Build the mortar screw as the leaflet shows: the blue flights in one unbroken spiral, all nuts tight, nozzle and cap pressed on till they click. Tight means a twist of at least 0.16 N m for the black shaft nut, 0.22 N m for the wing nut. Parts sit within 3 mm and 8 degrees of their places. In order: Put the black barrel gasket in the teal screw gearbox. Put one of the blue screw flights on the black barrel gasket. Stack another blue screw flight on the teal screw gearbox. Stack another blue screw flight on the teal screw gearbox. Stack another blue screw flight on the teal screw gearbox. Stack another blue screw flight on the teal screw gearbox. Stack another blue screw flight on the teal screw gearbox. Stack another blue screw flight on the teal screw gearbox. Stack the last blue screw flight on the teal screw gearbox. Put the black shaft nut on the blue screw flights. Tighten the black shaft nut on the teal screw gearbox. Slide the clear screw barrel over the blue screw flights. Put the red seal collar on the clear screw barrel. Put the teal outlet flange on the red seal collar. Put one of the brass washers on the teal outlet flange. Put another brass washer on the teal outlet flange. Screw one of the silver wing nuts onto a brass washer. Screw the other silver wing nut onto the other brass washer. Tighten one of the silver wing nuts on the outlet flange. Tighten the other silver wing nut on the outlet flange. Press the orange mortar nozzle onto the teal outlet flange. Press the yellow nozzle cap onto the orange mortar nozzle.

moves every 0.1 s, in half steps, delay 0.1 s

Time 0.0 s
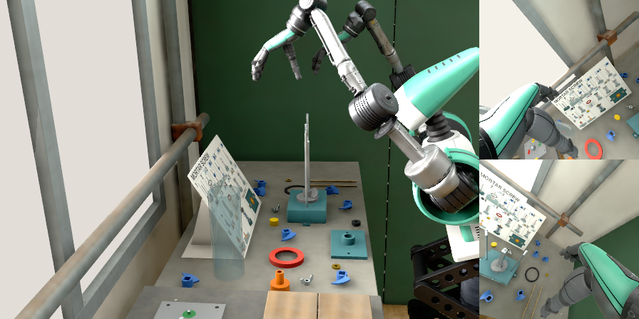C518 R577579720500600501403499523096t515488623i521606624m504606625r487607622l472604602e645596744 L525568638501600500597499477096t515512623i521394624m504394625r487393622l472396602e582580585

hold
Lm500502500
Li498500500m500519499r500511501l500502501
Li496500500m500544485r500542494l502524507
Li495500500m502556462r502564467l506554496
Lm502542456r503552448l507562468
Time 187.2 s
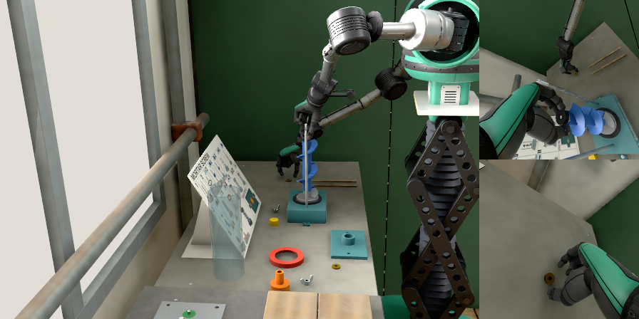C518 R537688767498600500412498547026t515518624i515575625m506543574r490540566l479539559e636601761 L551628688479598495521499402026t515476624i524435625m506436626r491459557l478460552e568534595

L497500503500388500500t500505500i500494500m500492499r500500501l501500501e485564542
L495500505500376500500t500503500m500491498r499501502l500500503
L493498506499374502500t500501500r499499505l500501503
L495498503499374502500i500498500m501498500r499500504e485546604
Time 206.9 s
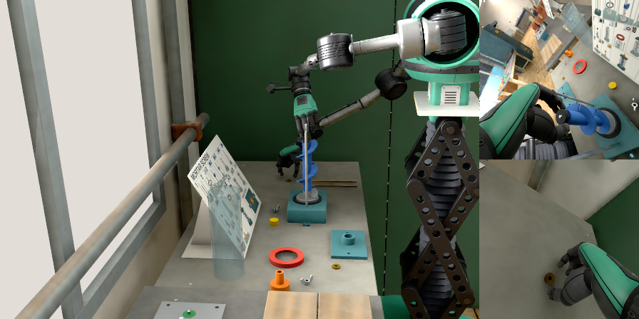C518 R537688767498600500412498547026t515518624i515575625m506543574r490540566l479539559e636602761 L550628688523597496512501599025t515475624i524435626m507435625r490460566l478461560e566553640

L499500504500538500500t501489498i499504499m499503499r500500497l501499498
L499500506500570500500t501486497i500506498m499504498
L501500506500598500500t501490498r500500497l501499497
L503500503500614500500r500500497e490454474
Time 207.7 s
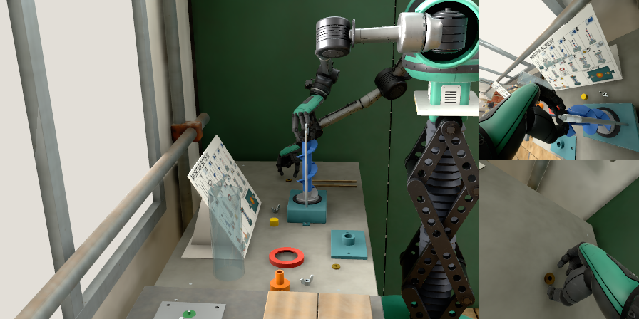C518 R537688767498600500412498547026t515518624i515575625m506543574r490540566l479539559e636601761 L550629688508597478594500535022t515473624i524436625m506436625r490460561l479460555e564541633

L504498499502620500500r500499497l500499498e501460418
L506500499502620500500l500499498
L506500499502618500500e514490392
L503498497502604500500r499499499l500499498e519510395
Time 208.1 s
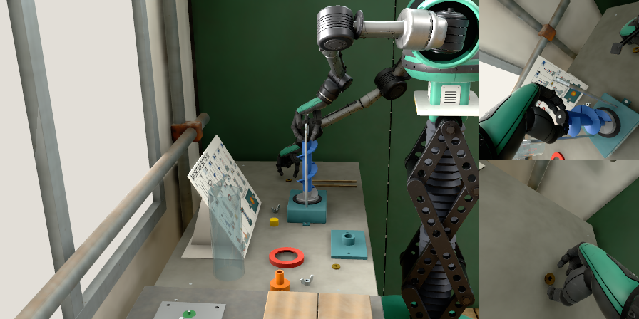C518 R537688767498600500412498547026t515518624i515575625m506543574r490540566l479539559e636601761 L550629688490597479588499452022t515473624i524436625m506437625r490459558l478459553e563534616

L503498495502582500500i499506498e519512422
L501500498502554500500t501494499i499503499m500502499l500500499e515510447
L500498500502530500500t499500500i500501500m500501500r501501500l500501501
L498498500500500500500t499502500i500499500m500499500
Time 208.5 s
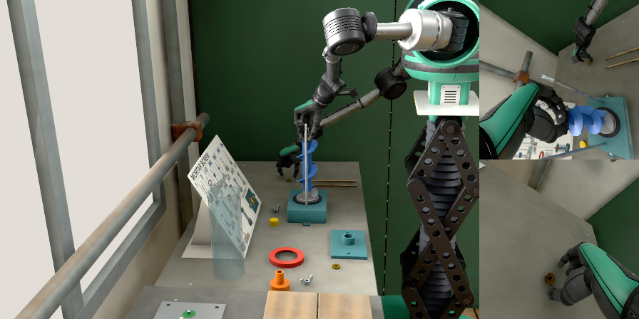C518 R537688767498600500412498547026t515518624i515575625m506543574r490540566l479539559e636601761 L551629688480598490543499410022t515473624i524435625m506436625r490458557l478458551e566535599

L496498499500472500500t499502500m500498500
L496500499500442500500t500502500i500498500m500497500
L496500499500416500500t500503500i500497500m500496500e485532549
L496500501500400500500t500504500i500494500m500494500r499500503l500500502
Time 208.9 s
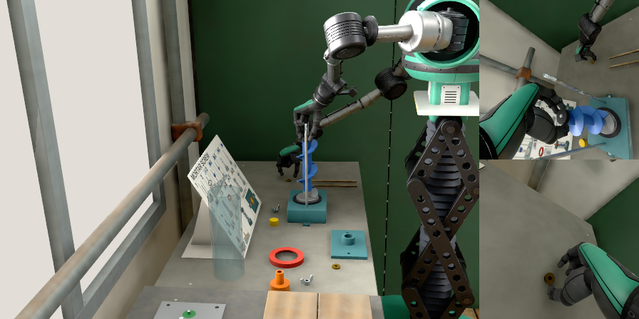C518 R537688767498600500412498547026t515518624i515575625m506543574r490540566l479539559e636601761 L550629688482598487558499419026t514475625i524434625m506434625r491459557l478459552e566539600

L499500502500394500500r499501504l501502503e484538582
L499498502498394500500t501502500r499499505l501502505
L498498500498394500500t501500500r500500505l501501504
L500500498498394500500r500500504l500500504e502544578
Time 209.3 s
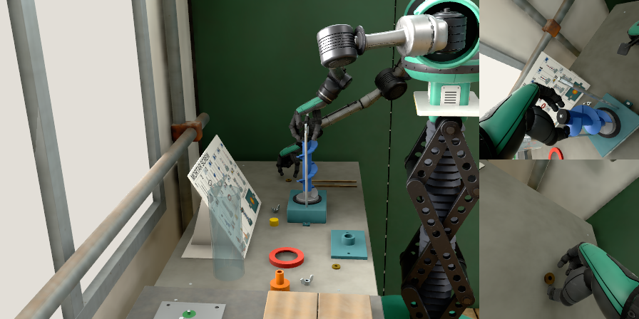C518 R537688767498600500412498547026t515518624i515575625m506543574r490540566l479539559e636601761 L550629688496598478597499477036t514479625i524428625m506428625r490460561l479461555e563546615

L500500498498394500500t500498500i500501500r500501504
L500500500498408500500t500494500i500505500m500505500
L502500500498428499500e508526545
L502500500498456500500t500495500i500505500m500505500
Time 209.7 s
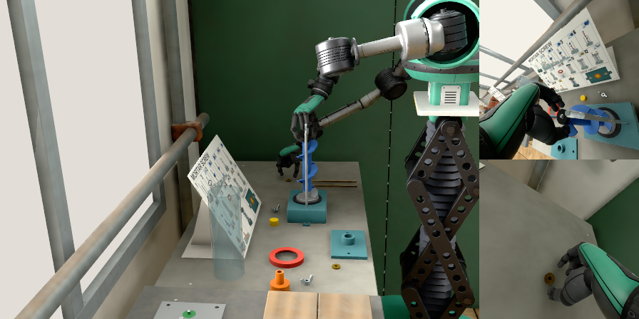C518 R537688767498600500412498547026t515518624i515575625m506543574r490540566l479539559e636601761 L550629687511597480589500546033t515477625i524429625m506429625r490460566l478461559e565555628

L500498500498480500500t500495500i500505500m500505500
Lt501500500i500505500m501505500
Lt501501500i499500500m501505500
Lt501497499i499502499m500500499
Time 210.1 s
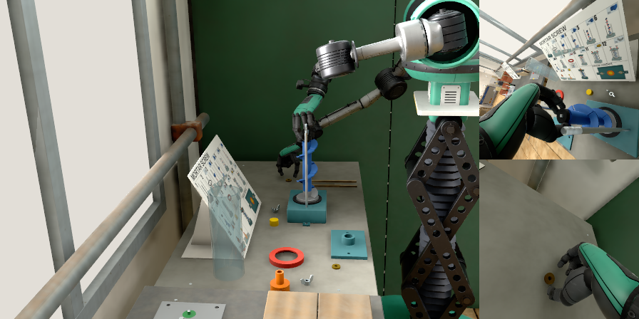C518 R537688767498600500412498547026t515518624i515575625m506543574r490540566l479539559e636601761 L551628688515597481577500563024t514474625i524434626m506436625r490460566l478461559e565557631

L500500500502506500500t501487497i499506498m499503498r500499499l501500499
L500500502502512500500t502477493i499511497m499508496r500500497l501500497
L500500500500522500500t503469489i498515496m499513495
L500500500500530500500i498515495r500500497
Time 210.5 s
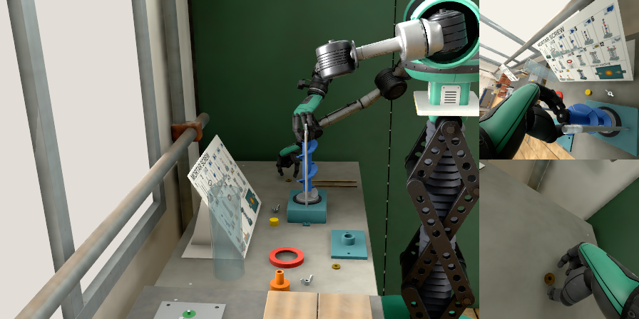C518 R537688767498600500412498547026t515518624i515575625m506543574r490540566l479539559e636601761 L551629688514597482580500560021t514472624i524435625m506437625r490460565l479461558e565557631

L500500500500536500500t503472490i498515495r500500497l500500498
L500500500500536500500i498516495l501500498
L500500500500536500500i498515495r500500497l501499498
L500500500500536500500r500500497l500499498
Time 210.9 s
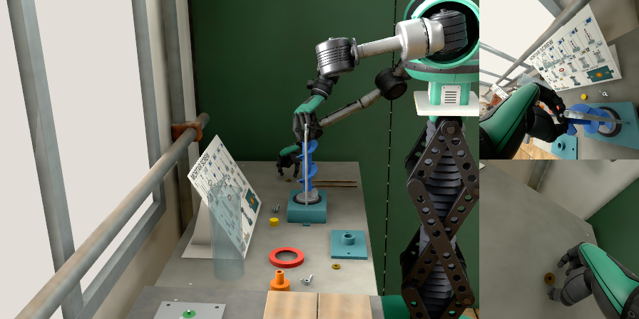C518 R537688767498600500412498547026t515518624i515575625m506543574r490540566l479539559e636601761 L551629687510597479592500540019t514471624i524435625m505438625r490460561l479461555e564554627

L500500502500538500500
L500500502500538500500t503472489r500499497l500500498e497480476
L500498502500538500500
L500498500502536500500l500499498
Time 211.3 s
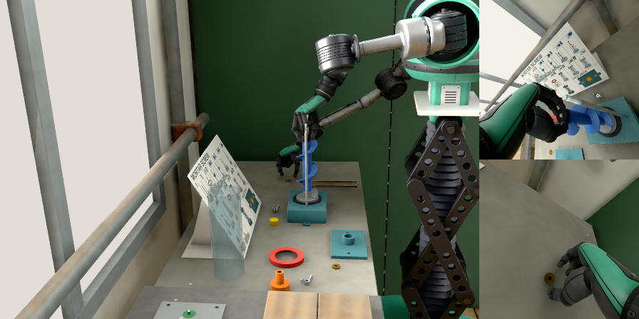C518 R537688767498600500412498547026t515518624i515575625m506543574r490540566l479539559e636601761 L551629687504597477599500514019t514471624i524435625m505438625r490460558l479460553e564551623

L500500500502536500500
L500500500500536500500r499499499e499478478
L500500502500536500500
L500500502500536500500
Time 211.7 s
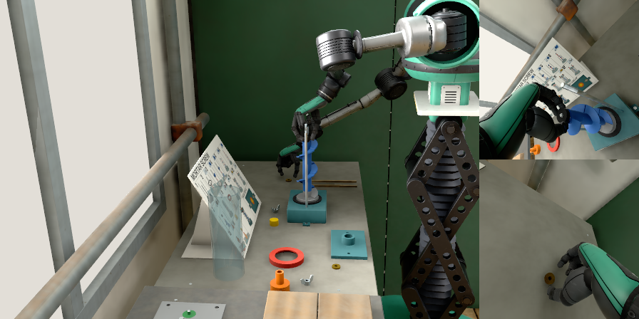C518 R537688767498600500412498547026t515518624i515575625m506543574r490540566l479539559e636601761 L551629687497597477599499485019t515470624i524435625m505439624r490459556l478459551e563547616

L500498502500538500500i498516495m501509496r500498499
L499498502500538500500
L499500504502532500500
L501500504502522500500t499473490
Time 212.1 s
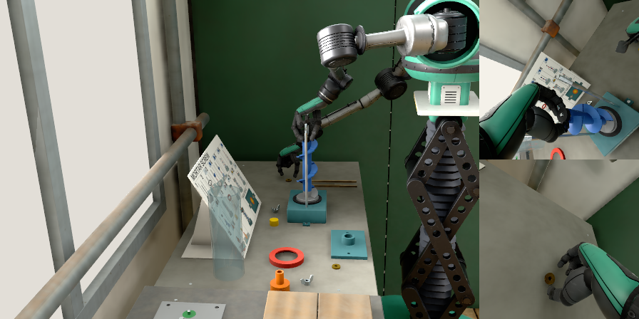C518 R537688767498600500412498547026t515518624i515575625m506543574r490540566l479539559e636601761 L550629687492597478592499461018t517471624i524434626m506440624r490457556l478459551e564544610

L501500504500516500500
L501500506500514500500
L501498506500514500500
L501498506500512500500
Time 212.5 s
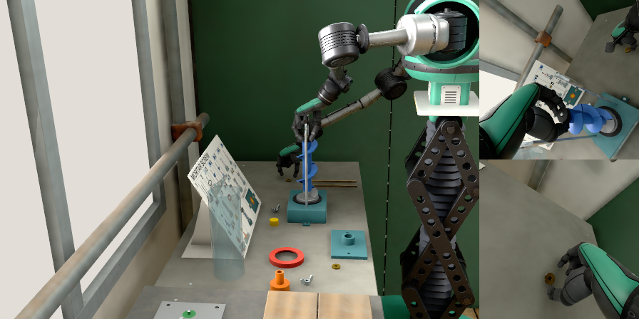C518 R537688767498600500412498547026t515518624i515575625m506543574r490540566l479539559e636601761 L550629687489597480588499452018t517471624i524434626m506440624r490457556l478459551e564544609

L501500506502512500500
L500500502500498500500t497473489m499507496
hold
hold
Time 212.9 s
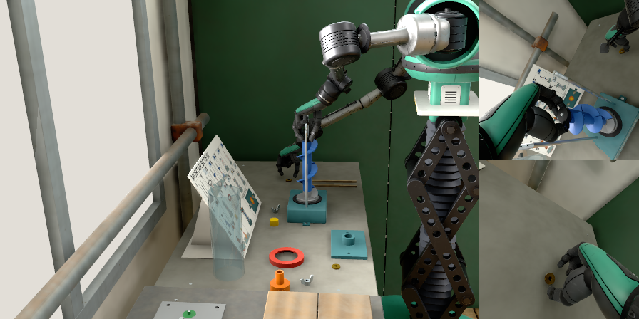C518 R537688767498600500412498547026t515518624i515575625m506543574r490540566l479539559e636601761 L550629687488597481585500447018t517470624i524434626m506440624r490457556l478459551e564543607

hold
hold
Lt498480493i498513496m500505498
Lt499493498i499505499m500502499
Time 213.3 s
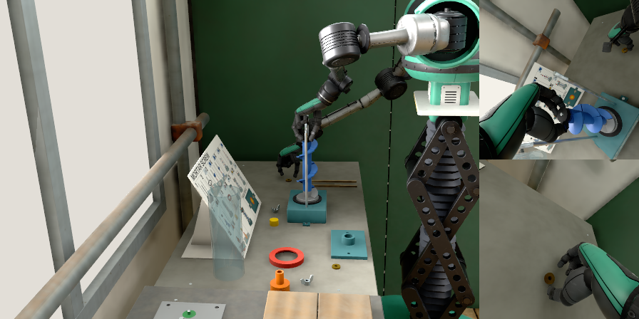C518 R537688767498600500412498547026t515518624i515575625m506543574r490540566l479539559e636601761 L550629687489597480586500449018t516470624i525434626m505440624r490457556l478459551e564544608

Lt500501500i500499500m500499500
Lt500501500
L500498500t500501500i500498500m500498500
L500492500t500501500i500498500m500498500
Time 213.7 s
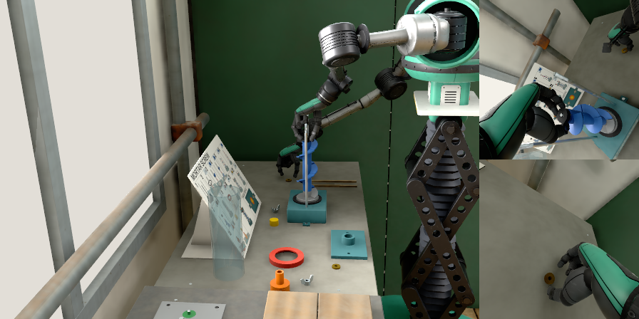C518 R537688767498600500412498547026t515518624i515575625m506543574r490540566l479539559e636601761 L550629687489597480586499449022t516473624i524433626m505439624r490457556l478459551e564544608

L502476500t500505500i500495500m500493500r500501501l500501501
L501458498t499503500i500498500m500495501r500501502l501502502
L505434485501500498500t499507500i500494500m501490501r500502506l501502505e507462468
L504420466505500495500t499510500i499490500m501487501r500500505e519452438
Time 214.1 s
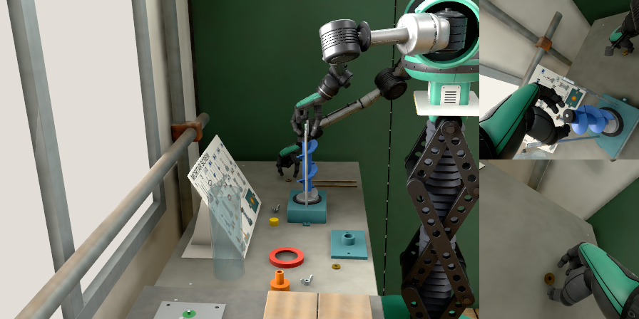C518 R537688767498600500412498547026t515518624i515575625m506543574r490540566l479539559e636601761 L550623687489597480586499449031t516477624i524429626m505433625r490458557l478460552e564542606

L479426435512500489500t500515500i499485499m501483500r500501503e539458401
L450446407515500484500t500517500i500483499m500482500r500500502l500500502e560478371
L426458392515500484500t500518500i500483500m500482500r500500502l500500502e573486372
L419470389511502487500t500518500i500486501m500482500r500500502e573494397
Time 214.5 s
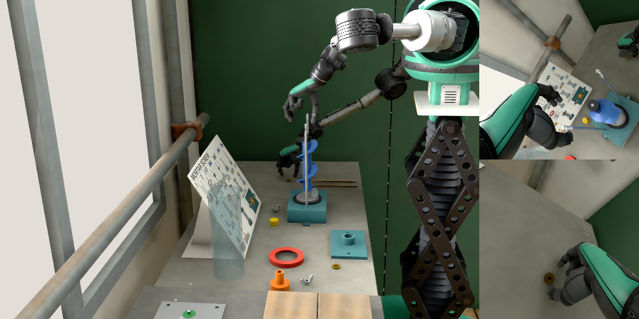C518 R537688767498600500412498547026t515518624i515575625m506543574r490540566l479539559e636601761 L544609673497599488586497449066t515493624i524411625m506413625r490459562l479461557e571534588

L416478394508504492500t500516499i500486499m500484500r500500502l500500502e565502419
L414482397503504497500r500500502e556500440
Re500498500 L416488396499504502500r500500502l500500502
L418498396497506503500
